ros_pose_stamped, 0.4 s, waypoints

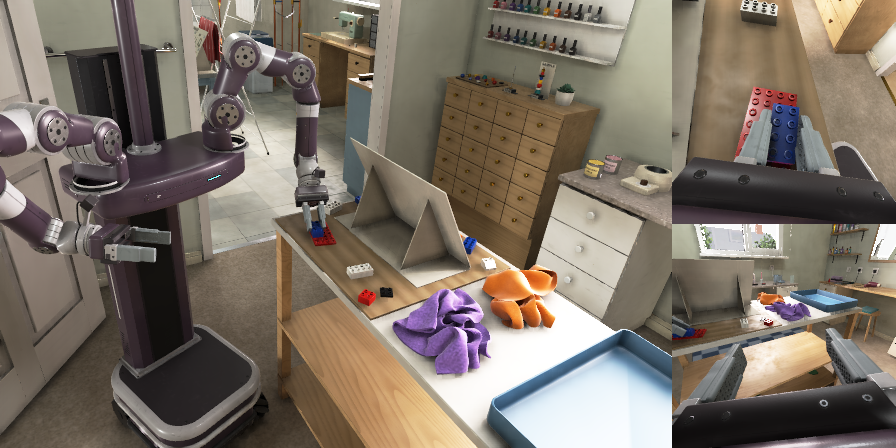R 312 -206 991, 76 65 -7, 65 -73 21, 94. L 320 298 840, 62 -44 -65, -58 -82 0, 31. Base. Camera 1134 -651 1549, -54 69 -49, 77 64 5
right_pose: {position: {x: 0.3121, y: -0.2056, z: 0.9911}, orientation: {x: -0.657, y: -0.323, z: -0.661, w: 0.168}}
right_gripper: {position: 0.0940}
left_pose: {position: {x: 0.3204, y: 0.2980, z: 0.8405}, orientation: {x: 0.866, y: -0.273, z: 0.398, w: 0.128}}
left_gripper: {position: 0.0308}
base: {forward: 0.0000, left: 0.0000, turn_left: 0.000}

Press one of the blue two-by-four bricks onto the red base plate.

right_pose: {position: {x: 0.3115, y: -0.2061, z: 0.9912}, orientation: {x: -0.656, y: -0.323, z: -0.661, w: 0.168}}
left_pose: {position: {x: 0.3204, y: 0.2970, z: 0.8341}, orientation: {x: 0.867, y: -0.274, z: 0.397, w: 0.129}}
left_gripper: {position: 0.0000}
base: {forward: 0.0001, left: 0.0000, turn_left: 0.000}
